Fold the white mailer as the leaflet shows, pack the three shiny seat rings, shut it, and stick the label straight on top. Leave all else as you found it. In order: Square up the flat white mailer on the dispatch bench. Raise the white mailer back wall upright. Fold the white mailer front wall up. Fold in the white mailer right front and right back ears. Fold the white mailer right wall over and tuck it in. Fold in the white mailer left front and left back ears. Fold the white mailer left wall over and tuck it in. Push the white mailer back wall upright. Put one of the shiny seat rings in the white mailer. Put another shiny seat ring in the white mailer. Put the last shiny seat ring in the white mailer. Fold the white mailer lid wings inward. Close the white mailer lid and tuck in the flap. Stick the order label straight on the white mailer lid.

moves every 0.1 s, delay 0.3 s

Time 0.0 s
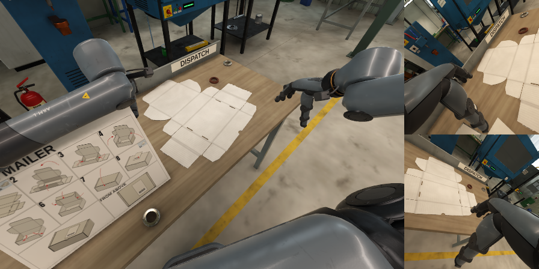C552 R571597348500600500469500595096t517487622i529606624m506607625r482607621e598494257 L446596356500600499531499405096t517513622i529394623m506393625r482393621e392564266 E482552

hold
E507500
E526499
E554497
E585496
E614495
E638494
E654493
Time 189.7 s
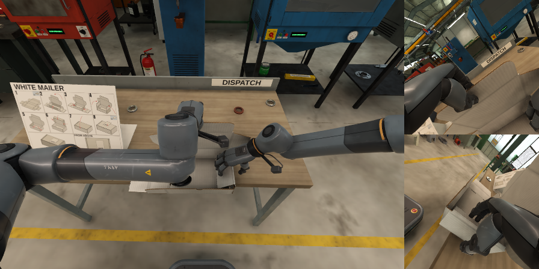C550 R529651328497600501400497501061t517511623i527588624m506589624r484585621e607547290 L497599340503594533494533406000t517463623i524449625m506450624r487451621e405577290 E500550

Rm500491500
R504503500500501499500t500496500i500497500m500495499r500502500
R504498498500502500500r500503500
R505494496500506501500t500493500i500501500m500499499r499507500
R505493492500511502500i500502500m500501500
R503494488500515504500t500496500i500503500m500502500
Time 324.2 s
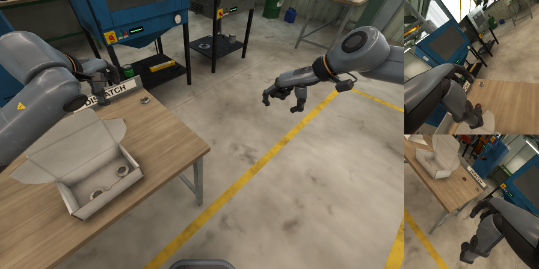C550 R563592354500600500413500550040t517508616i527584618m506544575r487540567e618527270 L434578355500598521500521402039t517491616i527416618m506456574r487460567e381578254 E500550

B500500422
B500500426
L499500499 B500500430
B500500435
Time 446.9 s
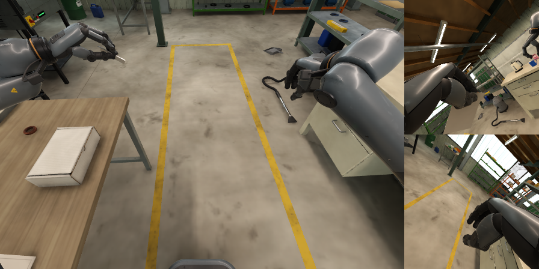C550 R567578356500598521500479598026t517526624i525568624m506569624r485569621e617582262 L435560375563564544448577463000t517457623i524445624m506447624r487449619e377545261 E500550

B573500497
B573500497
B572500498
B571500498
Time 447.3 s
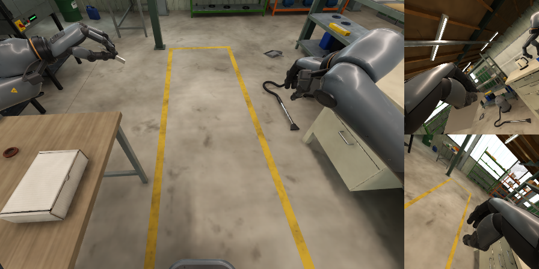C550 R567578356500598521500479598026t517526624i525568624m506569624r485569621e617582258 L435560375563564544448577463000t517457623i524445624m506447624r487449620e377545257 E500550

B570500498
B567500497
B565499497
B563499498
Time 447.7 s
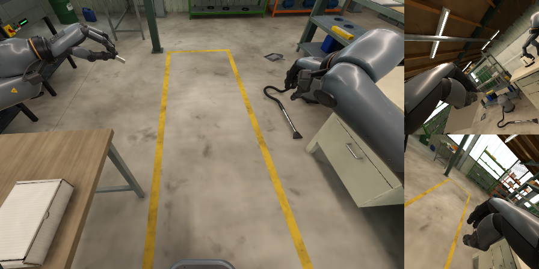C550 R567578356500598521500479598026t517526624i525568624m506569624r485569621e617582262 L435560375563564544448577463000t517457623i524445624m506447624r487449620e377545261 E500550

B559500499
B556500501
B553500500
B548500499
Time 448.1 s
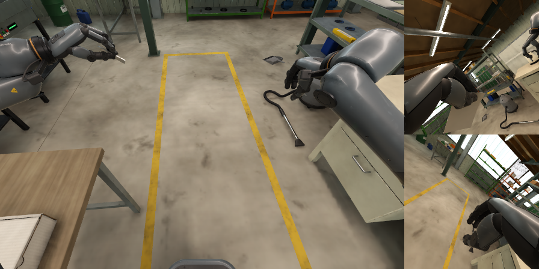C550 R567578356500598521500479598026t517526624i525568624m506569624r485569621e617582258 L435560375563564544448577463000t517457623i524445624m506447624r487449620e377545257 E500550

B544500498
B540500498
B535500498
B529500499
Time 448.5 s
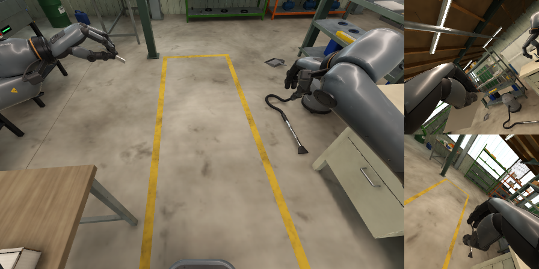C550 R567578356500598520500480598026t517526624i525568624m506569624r485569621e617582261 L435560375563564544448577463000t517457623i524445624m506447624r487449620e378545260 E500550

B525500499
B520500499
B514500500
B508500500
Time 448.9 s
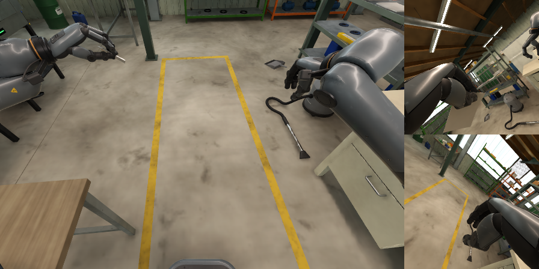C550 R567578356500598520500480598026t517526624i525568624m506569624r485569621e617582260 L435560375563564544448577463000t517457623i524445624m506447624r487449620e377545259 E500550

B504500500
hold
hold
hold
